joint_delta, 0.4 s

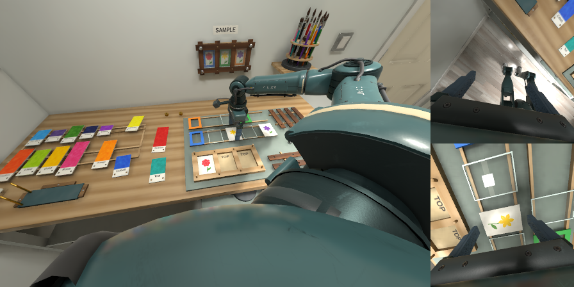R joints 87 77 -104 97 -92 73 -39, 416 -439 906, 0 1 -100, 87 -50 0, 103. L joints 110 66 -85 127 -69 103 -116, 331 251 1129, 0 0 -100, 0 -100 0, 110. Torso joints 434. Base. Head -40 48. Camera 90 -51 1360, 51 -43 -74, -64 -77 0

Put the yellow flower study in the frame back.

R494500499498498493507500 B500500500 E501500
